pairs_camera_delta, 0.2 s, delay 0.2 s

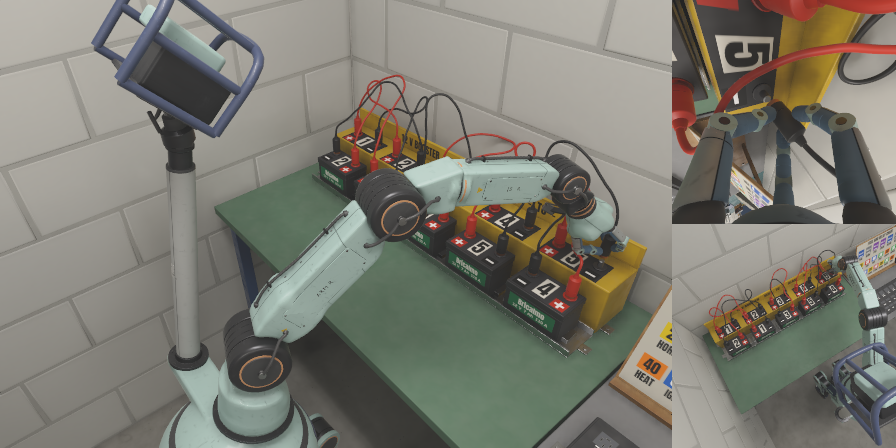R 587 45 1122, 63 52 58, 75 -61 -26, 22, tips 0 -19 145, 17 9 145, -16 8 145. Base. Camera 949, -5 -79 -61

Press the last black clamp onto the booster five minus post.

position x=+0 y=+16 z=+7 rotation rx=+0.6 ry=+1.3 rz=-2.2 grip=-15 thumb thumb_x=+0 thumb_y=+19 thumb_z=-10 index index_x=-24 index_y=-14 index_z=-15 middle middle_x=+24 middle_y=-14 middle_z=-16 | base forward=+0 left=+0 turn_left=+0.0
